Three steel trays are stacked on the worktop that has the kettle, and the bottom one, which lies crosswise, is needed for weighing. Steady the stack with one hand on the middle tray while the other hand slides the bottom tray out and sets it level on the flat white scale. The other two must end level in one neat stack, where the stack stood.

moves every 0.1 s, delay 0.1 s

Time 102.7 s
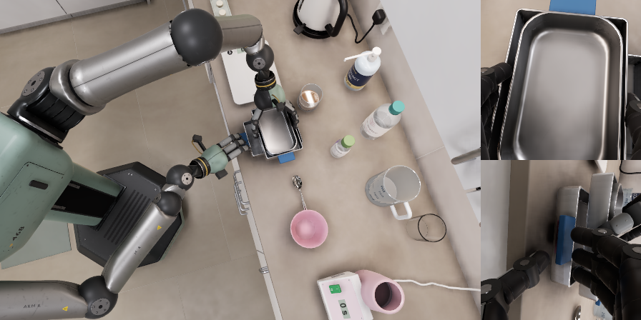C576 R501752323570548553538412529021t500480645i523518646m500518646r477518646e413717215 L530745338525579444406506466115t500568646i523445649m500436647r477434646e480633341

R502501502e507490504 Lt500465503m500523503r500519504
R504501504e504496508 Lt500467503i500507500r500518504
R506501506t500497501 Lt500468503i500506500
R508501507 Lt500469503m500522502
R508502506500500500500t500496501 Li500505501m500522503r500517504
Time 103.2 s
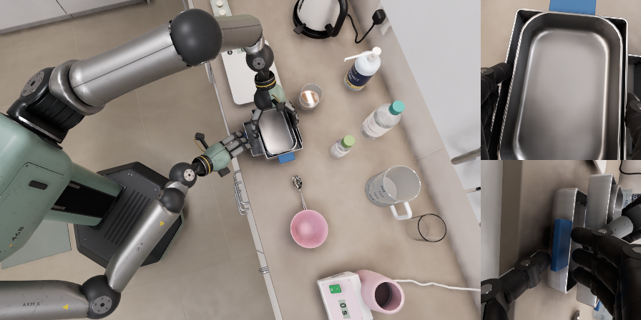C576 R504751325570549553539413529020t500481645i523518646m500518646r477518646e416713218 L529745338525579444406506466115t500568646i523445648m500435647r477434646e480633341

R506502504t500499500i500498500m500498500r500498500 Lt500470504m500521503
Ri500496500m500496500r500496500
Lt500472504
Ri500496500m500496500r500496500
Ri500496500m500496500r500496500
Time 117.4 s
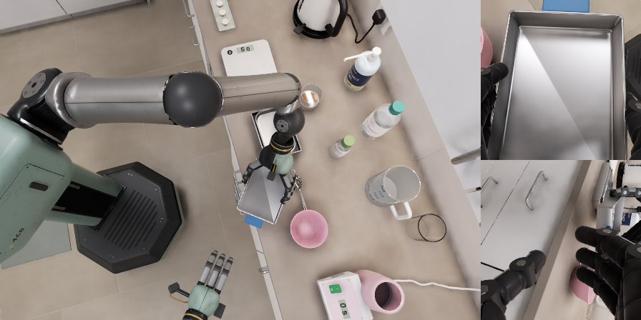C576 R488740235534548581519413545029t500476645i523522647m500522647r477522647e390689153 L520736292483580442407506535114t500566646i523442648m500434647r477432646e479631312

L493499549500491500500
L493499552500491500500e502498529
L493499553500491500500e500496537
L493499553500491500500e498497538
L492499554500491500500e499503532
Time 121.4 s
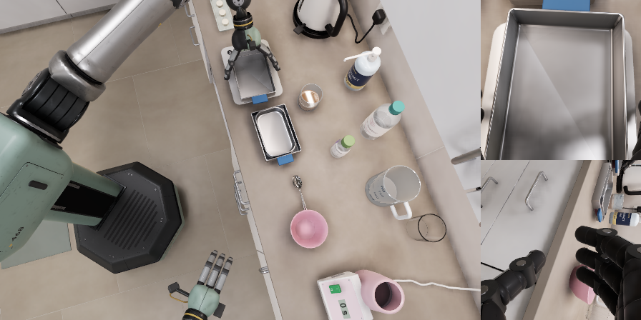C576 R488740235534549580519413545029t500476645i523522647m500522647r477522647e390689153 L511748388519580442403506477126t500585639i523417641m500418642r477417641e464644381

hold
hold
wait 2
L497492503
L496484506
L495478509
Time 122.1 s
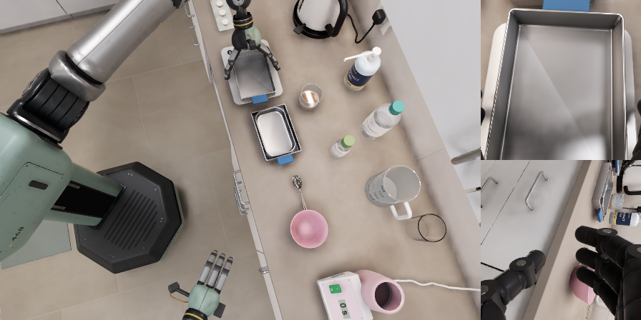C576 R488740235534549580519413545029t500476645i523522647m500522647r477522647e390689153 L511745389519580442403506477126t500584639i523417641m500418642r477417641e463643381

L495475511e489489506
L494471514e484486509
L493466516500500500500e484487510
L493463517e482487511
L493464517e480489512
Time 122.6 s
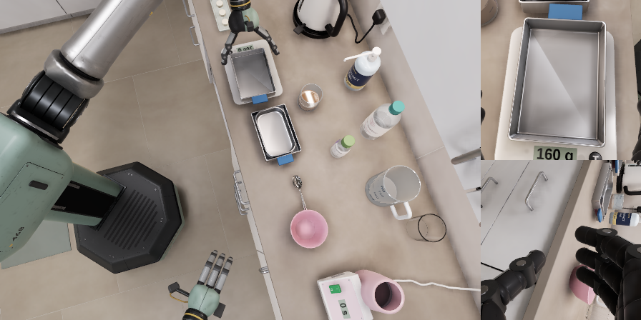C576 R488740235534549580519413545029t500476645i523522647m500522647r477522647e390689153 L508731396519580443403506477126t500584639i523417641m500418642r477417641e455635385

L493470514
L494478510
L497488505
hold
hold
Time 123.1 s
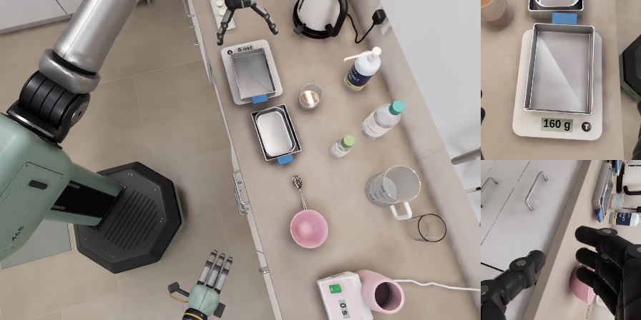C576 R488740235534549580519413545029t500476645i523522647m500522647r477522647e390689153 L506720402519580443403506477126t500584639i523417641m500418642r477417641e450633388

hold
hold
L498498500
hold
hold
hold
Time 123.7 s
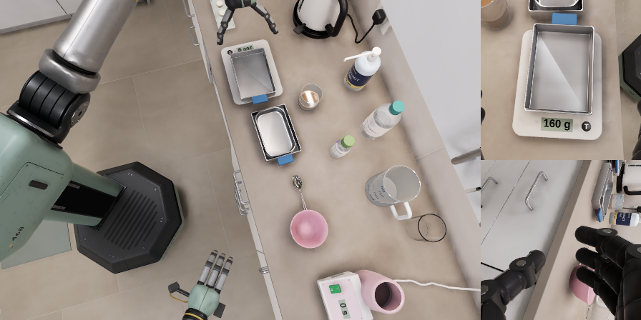C576 R488740235534549580519413545029t500476645i523522647m500522647r477522647e390689153 L506720402519580442403506477126t500584639i523417641m500418642r477417641e450633389

hold
hold
hold
hold
hold
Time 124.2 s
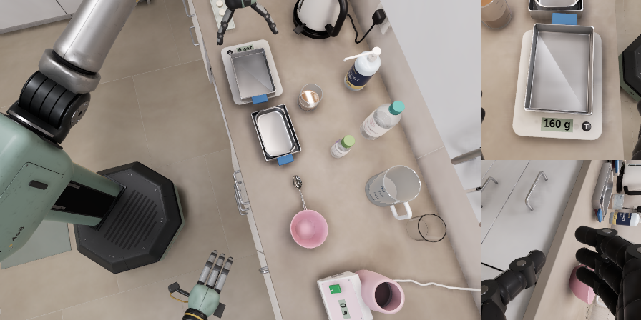C576 R488740235534549580519413545029t500476645i523522647m500522647r477522647e390689153 L506720402519580442403506477126t500584639i523417641m500418642r477417641e450633389

done
